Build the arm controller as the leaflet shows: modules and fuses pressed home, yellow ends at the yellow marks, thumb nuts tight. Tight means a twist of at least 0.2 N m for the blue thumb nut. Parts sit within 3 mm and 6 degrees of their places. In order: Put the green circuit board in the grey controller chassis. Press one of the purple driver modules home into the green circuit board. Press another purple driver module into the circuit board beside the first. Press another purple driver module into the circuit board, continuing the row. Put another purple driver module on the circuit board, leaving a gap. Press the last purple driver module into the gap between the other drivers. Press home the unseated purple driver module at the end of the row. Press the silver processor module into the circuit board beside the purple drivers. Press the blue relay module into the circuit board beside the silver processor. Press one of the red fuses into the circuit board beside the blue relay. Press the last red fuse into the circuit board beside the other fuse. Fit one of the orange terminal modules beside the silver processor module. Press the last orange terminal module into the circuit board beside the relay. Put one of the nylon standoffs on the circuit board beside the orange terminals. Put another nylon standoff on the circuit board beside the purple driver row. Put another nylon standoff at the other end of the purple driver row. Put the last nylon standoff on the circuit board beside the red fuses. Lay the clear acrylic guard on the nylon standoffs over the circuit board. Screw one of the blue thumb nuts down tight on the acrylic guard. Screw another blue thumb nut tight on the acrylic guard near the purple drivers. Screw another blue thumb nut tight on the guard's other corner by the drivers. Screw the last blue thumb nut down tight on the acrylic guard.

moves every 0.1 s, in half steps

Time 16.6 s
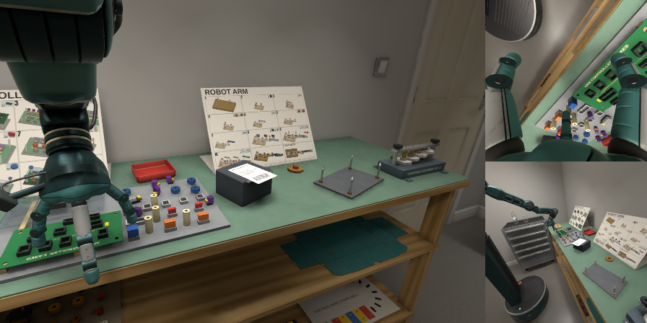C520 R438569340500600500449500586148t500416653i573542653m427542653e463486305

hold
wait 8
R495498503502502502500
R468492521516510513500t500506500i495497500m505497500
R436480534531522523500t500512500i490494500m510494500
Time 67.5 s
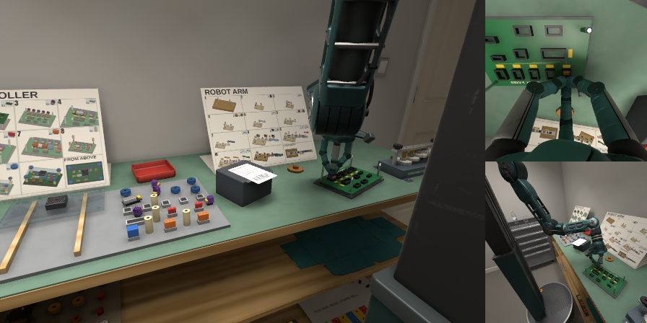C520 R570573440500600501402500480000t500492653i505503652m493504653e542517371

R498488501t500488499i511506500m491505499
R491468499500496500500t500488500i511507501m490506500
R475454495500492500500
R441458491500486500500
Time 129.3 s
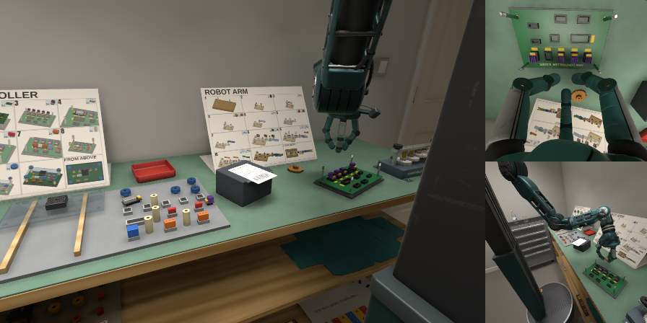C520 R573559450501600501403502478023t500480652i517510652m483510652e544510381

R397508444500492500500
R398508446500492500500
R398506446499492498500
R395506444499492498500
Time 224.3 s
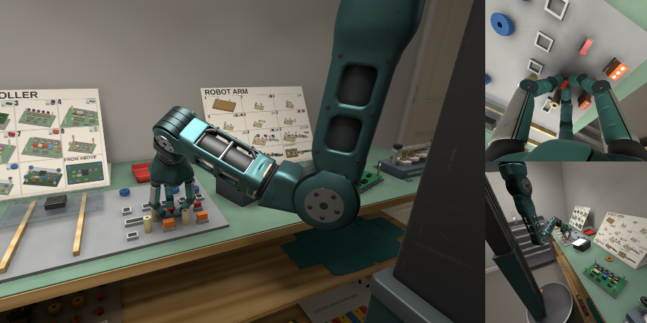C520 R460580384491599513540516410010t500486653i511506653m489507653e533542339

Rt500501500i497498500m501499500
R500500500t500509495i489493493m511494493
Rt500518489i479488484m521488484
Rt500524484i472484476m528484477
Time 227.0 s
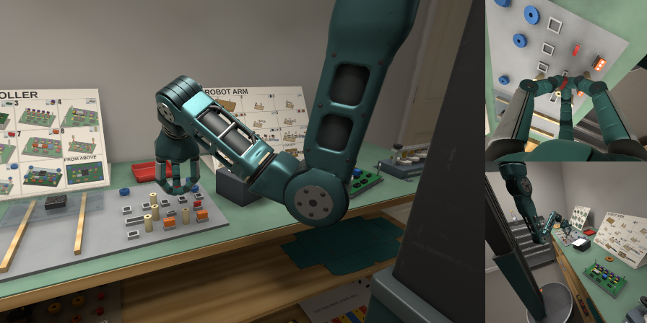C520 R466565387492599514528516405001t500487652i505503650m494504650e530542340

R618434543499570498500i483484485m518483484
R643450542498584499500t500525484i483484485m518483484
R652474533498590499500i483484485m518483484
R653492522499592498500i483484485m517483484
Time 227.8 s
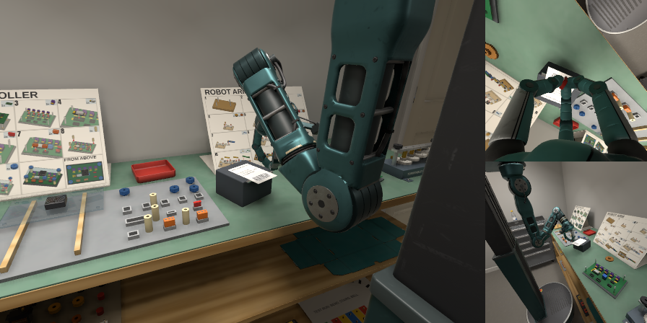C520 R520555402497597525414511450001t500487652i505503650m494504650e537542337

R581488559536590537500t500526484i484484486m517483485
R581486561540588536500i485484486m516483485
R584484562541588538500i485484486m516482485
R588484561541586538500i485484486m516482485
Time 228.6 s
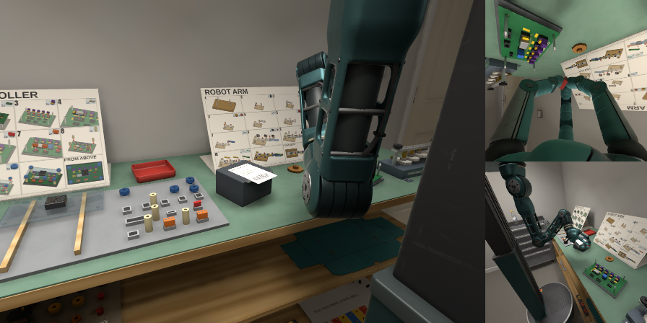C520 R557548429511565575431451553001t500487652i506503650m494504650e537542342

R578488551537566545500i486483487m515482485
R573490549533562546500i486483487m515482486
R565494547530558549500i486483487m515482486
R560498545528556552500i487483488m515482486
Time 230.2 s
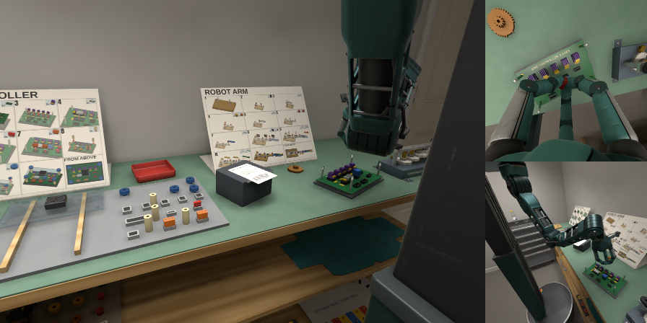C520 R586556446506597524596501472001t500487652i506503650m494504650e564527377

R520502490459572544500i489483489m512481487
R546500520471574530500i489482489m512481487
R559498536486562515500i490482489m512481487
R560498538497548503500i490482490m512481488
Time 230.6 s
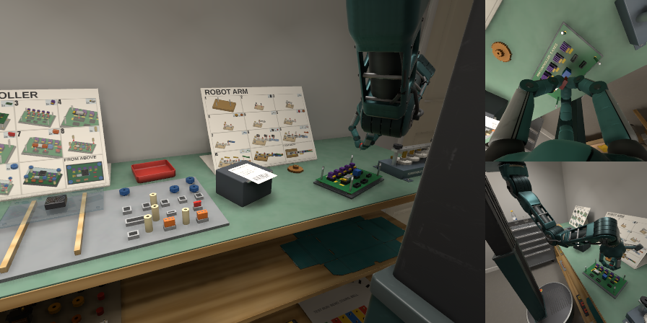C520 R596556450492600506570510429001t500487652i506503650m494504650e572519383

R537500524501526498500i490482490m512481488
R512500507i490482490m512481488
Ri490482489m512481487
Ri490482489m512481487
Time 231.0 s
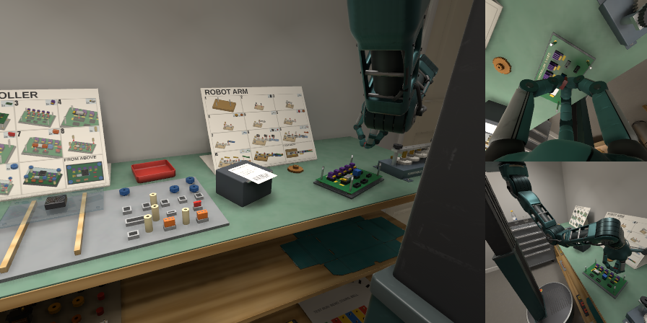C520 R599556452494600507564509424001t500487652i506503650m494504650e574517384

R500504500i490482489m512481487
R500518500t500527481i490482489m512481487
R500536500500502500500i490482490m512481488
R500564500i490482490m512481488
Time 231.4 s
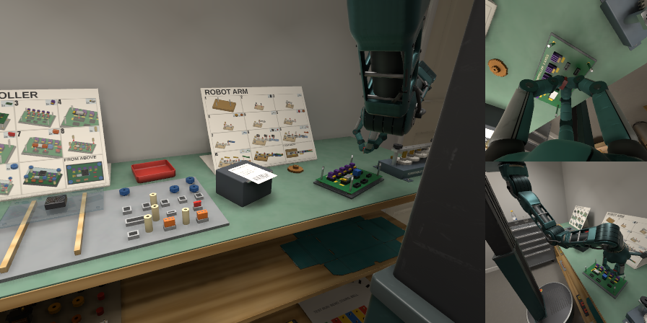C520 R599562452494600507564509424001t500487652i506503650m494504650e573518384

R499582498i490482490m512481488
R499568498i490482490m512481488
R502540499502500499500i490482490m512481488
R502518499i490482490m512481488
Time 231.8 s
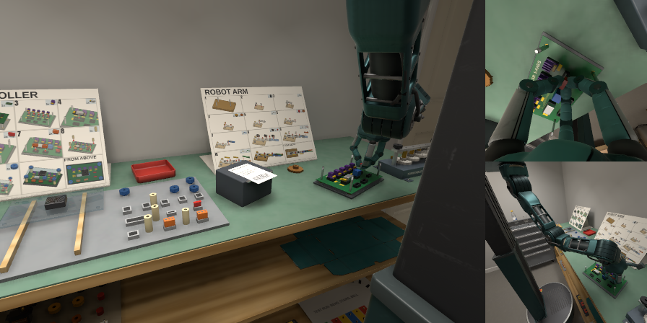C520 R599574452494600508564510424001t500487652i506503650m494504650e573520382

Ri490482490m512481488
Ri490482490m512481488
Rt500528481i490482489m512481488
R498500501i490482489m512481488
R498502501i490482489m512481488
R498504501i490482489m512481488
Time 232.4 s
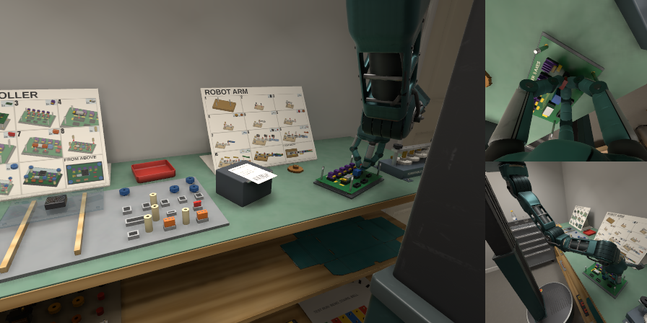C520 R599575452494600508564510424001t500487652i506503650m494504650e572520382

R498506501i490482490m512481488
R498506501i490482490m512481488
R501506502i490482490m512481488
R500506500i490482490m512481488
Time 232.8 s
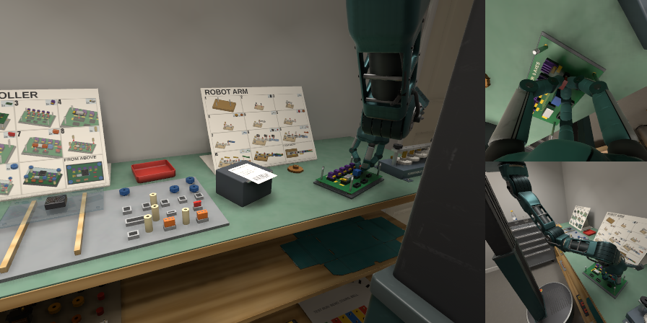C520 R599576452494600508564510424001t500488652i506503650m494504650e572520382

Ri490482490m512481488
Ri490482490m512481488
Ri490482490m512481488
Ri490482490m512481488
Ri490482490m511481488
R500506500i490482490m511481488
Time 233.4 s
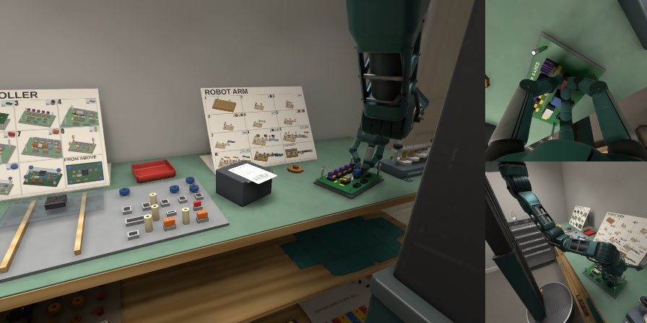C520 R599576452494600508564510424001t500487652i506503650m494504650e572520382

R500510500i490482490m511481488
R500512500i490482490m511481488
R500516500i490482490m511481488
R501518502i490482490m511481489
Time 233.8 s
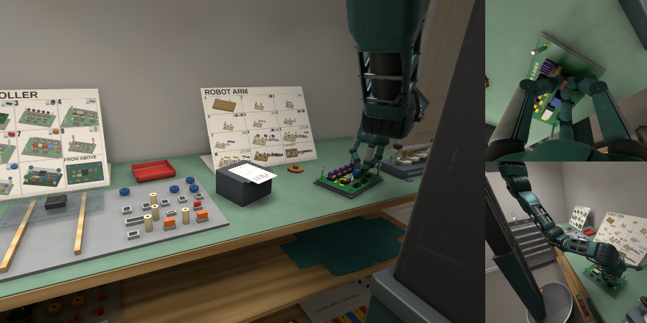C520 R599577452494599508564510424001t500488652i506503650m494504650e573520382

R498522501i490482490m511481489
R498522501i490482490m511482489
R498522501i490482490m511482489
R498522501t500523487i477487481m523487482
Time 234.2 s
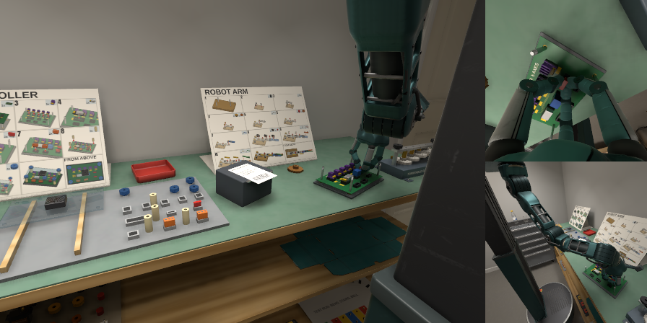C520 R599577452494599509564510424001t500488652i506503650m494504650e573519382

hold
hold
hold
R498524501
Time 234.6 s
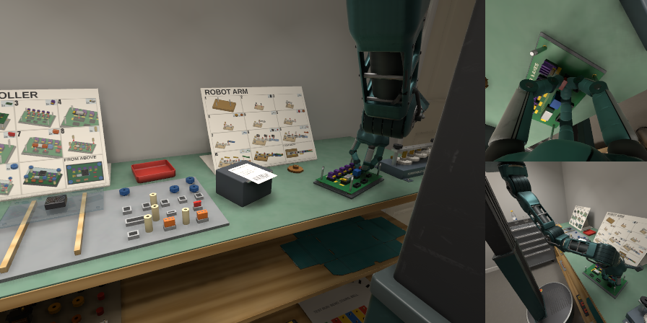C520 R599578452494599509564511424000t500487652i505503649m494503649e573519382

R498528501
hold
hold
R498520501
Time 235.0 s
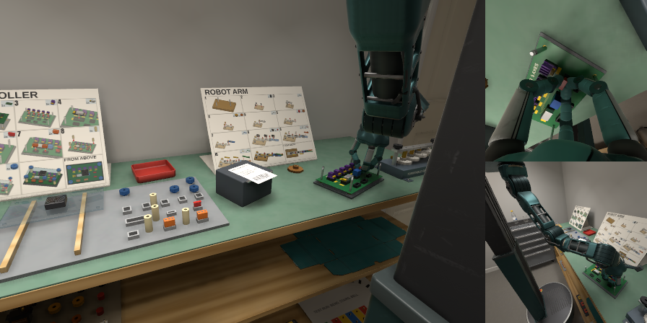C520 R599578452494599509564511424000t500487652i505503649m494503649e573519383

R498512501
R498506501
R498500501
R498494501
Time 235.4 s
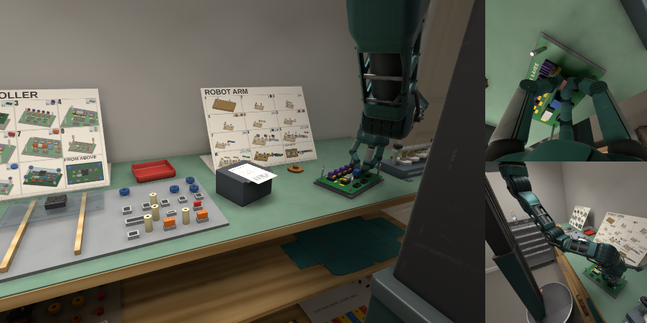C520 R599577452494600508564510424001t500487652i505503649m494503649e572520382

R500492500
R500492500
Rt500524486m523487482
hold
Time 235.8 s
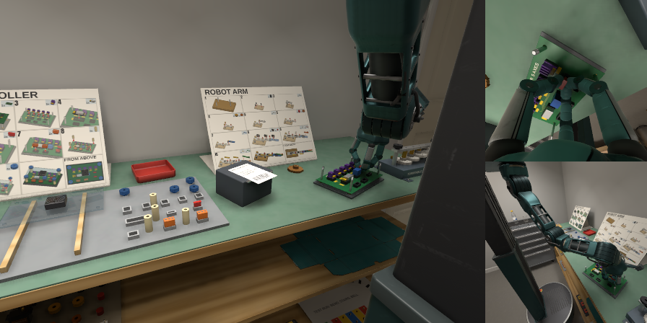C520 R599576452494600508564510424001t500487652i505503649m494503650e572520382

hold
R500504500
R500508500
hold
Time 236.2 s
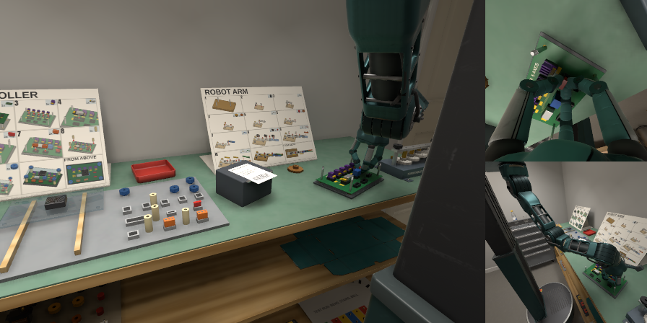C520 R599577452494600508564510424001t500487652i505503649m494503650e572520382

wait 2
Rt500513494i488493492m512493492
Rt500499500i499500500m501500500
Ri501500500m499500500
Rt500499500i501501500m499501500
Rt500499499i501501499m498501499
Rt500499499i501501499
Rt500499499
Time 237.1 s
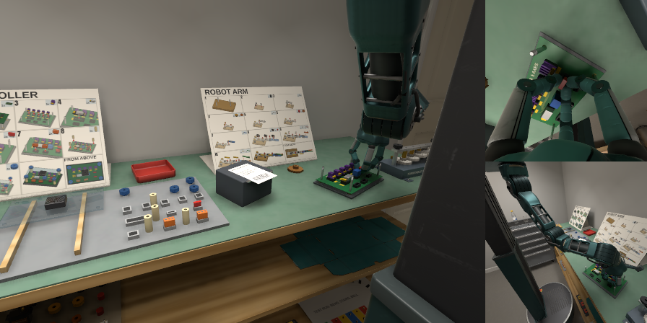C520 R599577452494600508564510424007t500483652i508505650m492505650e572520382

Rm498501501
Rm498501501
Rt500501500i501500500
R498490501494500495500
R498470501486500490500
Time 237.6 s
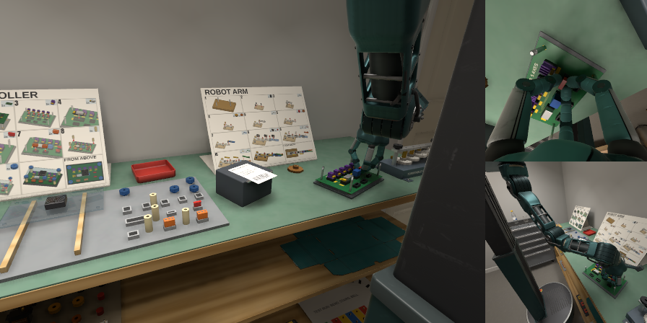C520 R599577452495600506564508424008t500483652i509505649m491505650e572520383

R499466502486500490500
R499480502
Ri503502502m498501501
Ri504502502m497502501
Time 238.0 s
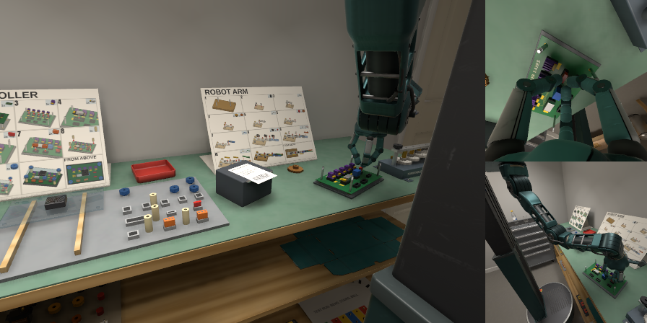C520 R598572452500600500564500423009t500484652i509505650m490506650e571518385

Ri505503502m496502502
Rt500504501i499499502m501499502
Rt500504500i498499501
R500502500t500505500m504498500
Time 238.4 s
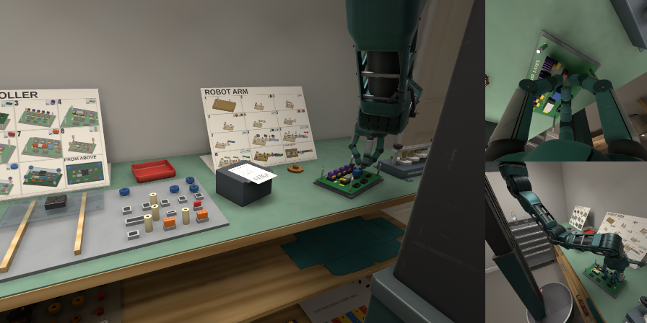C520 R599572452500600500564500423010t500486653i512507653m488507653e571518385

Rt500506500i495497500m505497500
R500504500t500505500m505497500
R500506500t500505500i496498500m505497500
R500508500i497498499m503499499
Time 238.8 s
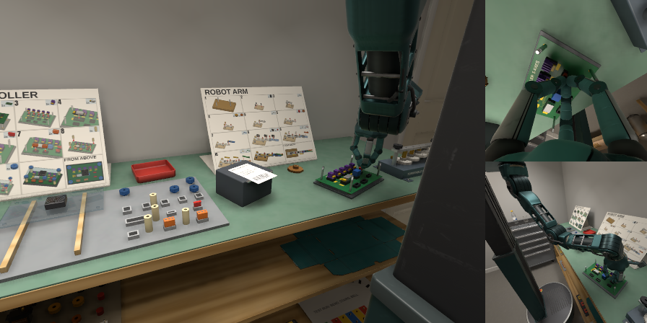C520 R599573452500600500564500423001t500492653i508505653m493504653e571518385

R499510498t500505498i494497497m506497497
R499516498t500508496i490494495m510494494
R499520498t500510495i487493493m513492492
R499520498
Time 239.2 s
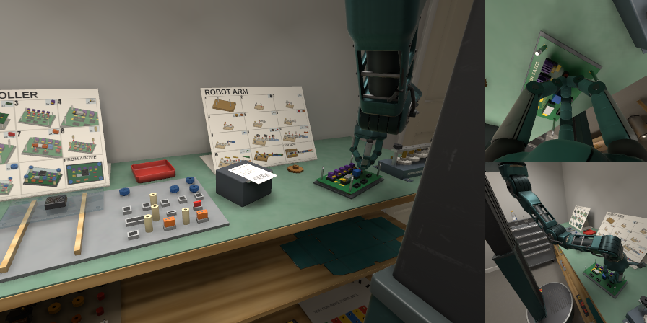C520 R599574452500600501564501423000t500493652i507504653m493504653e572518385

Ri488493492
R501520498
hold
R499520498498500499500
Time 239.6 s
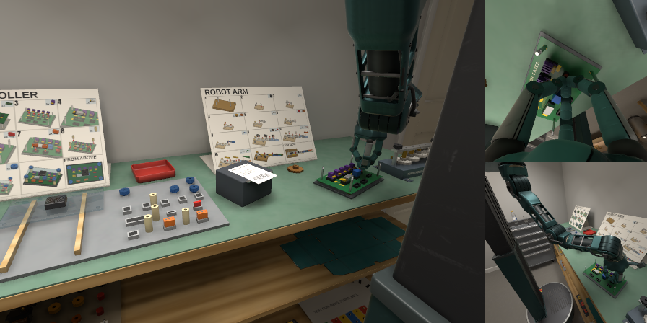C520 R599574452500600501564501423000t500493652i507504653m493504653e572518385

hold
hold
R501512498t500507496i490494493m511494493
R501506498t500500498i498499496m503498496
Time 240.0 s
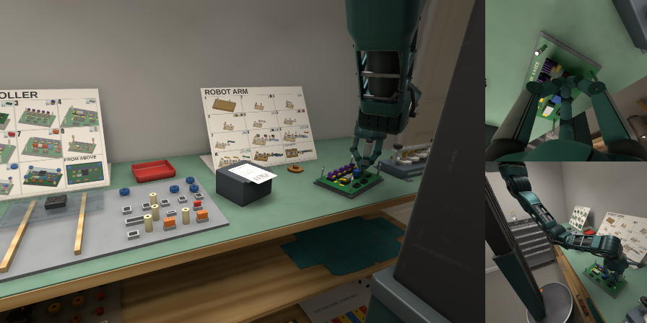C520 R599574452500600501564501423000t500493652i507504653m494504653e571518385

R501504498t500492500i506503499m494504499
R499502498t500489500i509505500m491505500
R499498498t500488501
R498496501t500491501
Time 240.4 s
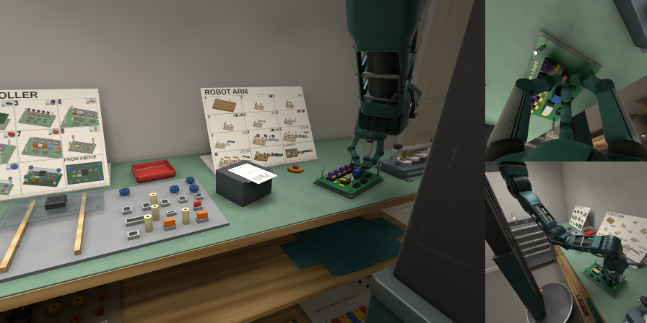C520 R599574452500600500564500423016t500483652i514508652m487508652e571519385

R500490500t500498500
R500484500t500501500
R498474499500498500500
R488462493500490500500
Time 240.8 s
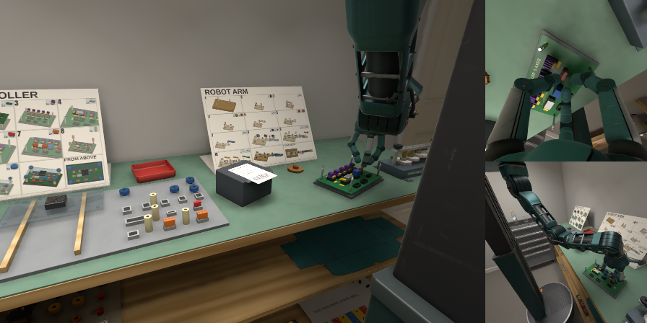C520 R598570452500600500565500424020t500481652i516509652m485509653e571519385

R458450473500464500500
R433448453501438498500
R438466469514424483500
R458486494529420470500
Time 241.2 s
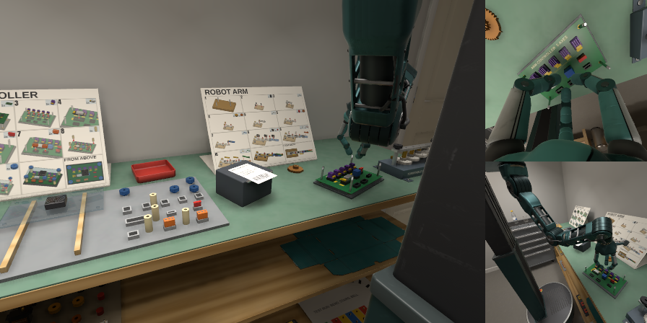C520 R587561446508599510592497461020t500482652i516509652m485509653e566523381

R477492520537418457500
R490490536542420447500
R492484536541420442500
R485478527533422438500
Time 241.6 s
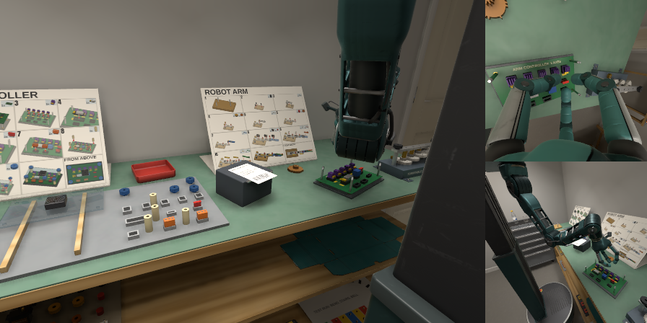C520 R585557453528583549591461514020t500482652i516509652m485509653e558530375

R478474517524424436500
R471476507517426434500
R463478497509428434500
R457482490504432436500
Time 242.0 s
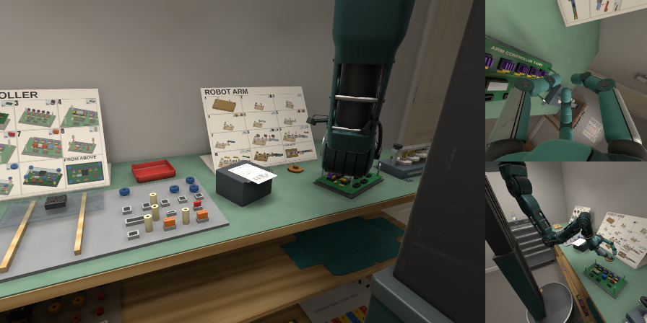C520 R578552455528561574545424547020t500482652i516509652m485509653e550535368

R453486483496434440500
R447490477491434442500
R441496470487434443500
R435500465484434446500
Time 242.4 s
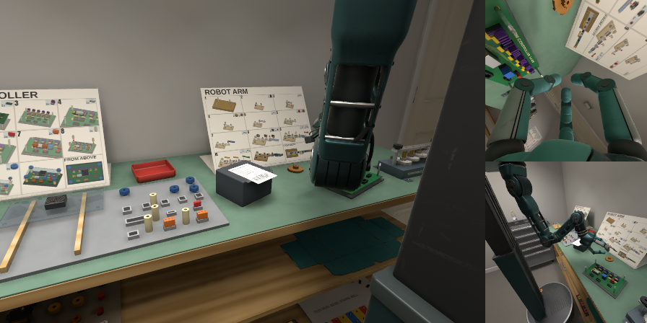C520 R566550449515557581482421559020t500482652i516509652m485509653e543538360

R431504460478432448500
R428508457475430451500
R425514452471428454500
R421516447470426455500
